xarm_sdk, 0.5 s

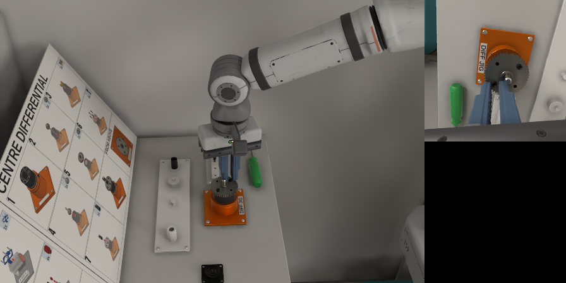R 572 -54 78, 0 0 -100, 97 25 0, 9. Base. Camera 595 675 794, 1 -76 -65, -100 0 -2
arm.set_servo_cartesian([571.5, -54.0, 78.0, 179.8, 0.1, 104.6])
arm.set_gripper_position(70)
base.move(0.0, 0.0, 0.0)

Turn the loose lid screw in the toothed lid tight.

arm.set_servo_cartesian([567.0, -54.0, 77.5, 179.8, 0.1, 69.2])
arm.set_gripper_position(0)
base.move(0.1, 0.0, 0.0)
